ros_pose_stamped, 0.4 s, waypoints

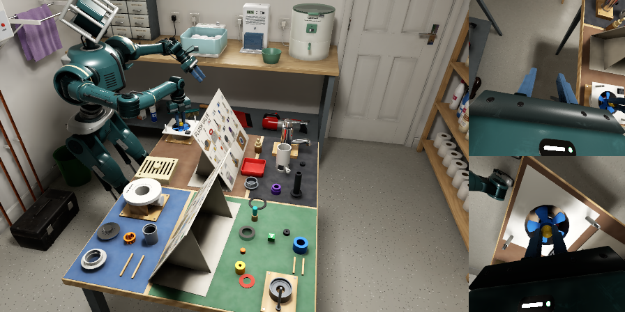R 450 -36 86, 0 0 -100, 74 67 0, 20. L 488 245 208, 66 -3 -75, -5 -100 0, 41. Base. Camera 1012 -1460 957, -16 80 -58, 98 20 0
right_pose: {position: {x: 0.4505, y: -0.0358, z: 0.0859}, orientation: {x: 0.406, y: 0.914, z: -0.001, w: 0.002}}
right_gripper: {position: 0.0201}
left_pose: {position: {x: 0.4875, y: 0.2449, z: 0.2080}, orientation: {x: 0.936, y: -0.024, z: 0.352, w: 0.008}}
left_gripper: {position: 0.0407}
base: {forward: 0.0000, left: 0.0000, turn_left: 0.000}

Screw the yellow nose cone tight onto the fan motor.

right_pose: {position: {x: 0.4505, y: -0.0358, z: 0.0839}, orientation: {x: 0.768, y: 0.641, z: 0.004, w: 0.002}}
right_gripper: {position: 0.0139}
left_pose: {position: {x: 0.4870, y: 0.2449, z: 0.2082}, orientation: {x: 0.936, y: -0.024, z: 0.352, w: 0.008}}
base: {forward: 0.0000, left: 0.0002, turn_left: 0.000}
